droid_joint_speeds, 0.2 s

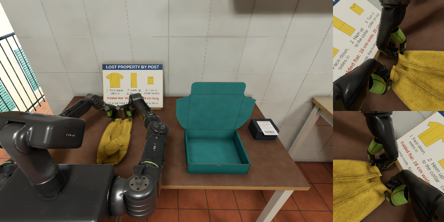R joints 80 9 -72 41 76 -59 -7, 685 -48 814, -4 -2 -100, 80 60 -4, 2, tips 16 41 122, 21 58 125, 4 59 125, -13 57 122, -28 58 110. L joints 78 10 -67 44 72 -61 -9, 681 54 814, -3 2 -100, -79 61 4, 2, tips 15 -42 122, 21 -58 124, 4 -60 124, -13 -57 122, -28 -59 110. Torso joints 293. Base. Camera -241 -301 1572, 80 1 -60, 1 -100 -1

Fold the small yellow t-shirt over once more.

[0.00, 0.01, 0.00, 0.03, 0.00, 0.00, 0.01, 1.00, 0.004, 0.065, -0.019, 0.000, -0.031, -0.011, 0.002, -0.018, -0.003, 0.000, -0.008, 0.000, 0.000, -0.008, 0.000, -0.01, 0.02, 0.00, 0.03, 0.00, 0.00, 0.01, 1.00, 0.010, -0.080, -0.030, -0.003, 0.043, -0.013, 0.002, 0.023, -0.008, 0.000, 0.008, 0.000, 0.000, -0.001, -0.005, 0.000, 0.000, 0.000, 0.00]
